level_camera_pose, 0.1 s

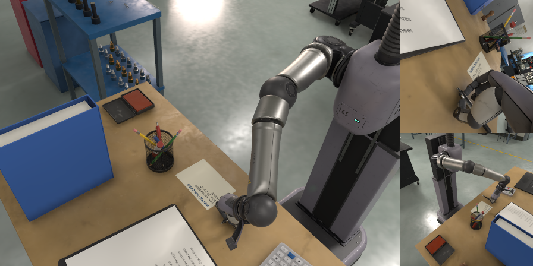R 103 846 514, 11 99 9, -62 0 78, 4, tips 15 26 90, 15 48 91, 5 36 62, -8 34 55. Camera 844, 2 71 70, 100 -3 0
R526712379511599509438500578004t500500500i500500500m500500500r500500500

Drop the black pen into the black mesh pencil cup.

R525707378512599509438500578000t501509496i502492496m501500497r500500497
